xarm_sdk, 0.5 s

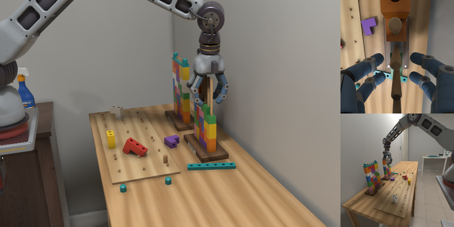R 897 -189 1023, 1 14 -99, 100 0 1, 42, tips 19 -29 147, 18 29 147, -18 29 147, -18 -29 147. Camera 498 -1220 1386, 24 91 -35, 96 -27 -4
arm.set_servo_cartesian([896.7, -189.3, 1023.3, 179.5, -7.8, 90.3])
arm.set_gripper_position(285)
arm.move_thumb(18.5, -29.1, 146.8)
arm.move_index(18.4, 29.2, 146.9)
arm.move_middle(-18.4, 28.8, 146.7)
arm.move_ring(-18.4, -29.1, 146.9)

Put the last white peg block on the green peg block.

arm.set_servo_cartesian([895.5, -186.6, 1080.9, 179.5, -7.8, 90.3])
arm.move_thumb(18.5, -28.6, 146.8)
arm.move_index(18.4, 29.4, 146.9)
arm.move_middle(-18.4, 28.3, 146.6)
arm.move_ring(-18.4, -28.5, 146.8)
